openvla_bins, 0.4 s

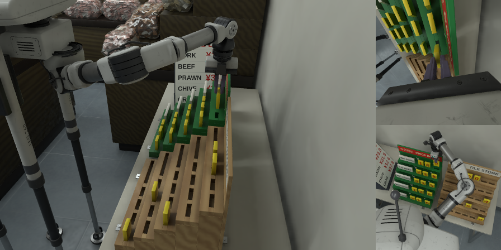R 115 -130 1066, -3 84 54, 99 8 -8, 11. Base. Camera 783, 3 -84 -54

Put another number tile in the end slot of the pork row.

128 145 138 128 128 128 0 128 128 128
